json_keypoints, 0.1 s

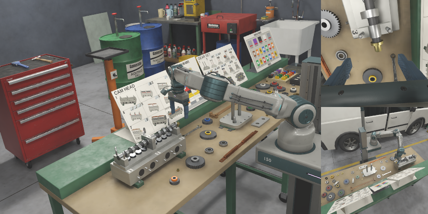R 196 -548 198, 1 0 -100, -9 -100 0, 88. Base. Camera 1312 504 906, -63 -67 -40, -70 71 -9
{"arm": {"points": [194.8, -548.4, 317.8, 200.6, -494.0, 198.1, 190.8, -602.0, 197.6]}, "base": [0.0, 0.0, 0.000]}

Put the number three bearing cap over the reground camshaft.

{"arm": {"points": [144.8, -546.6, 276.7, 152.1, -492.3, 156.9, 139.5, -600.1, 156.5]}, "base": [0.1, 0.0, 0.000]}
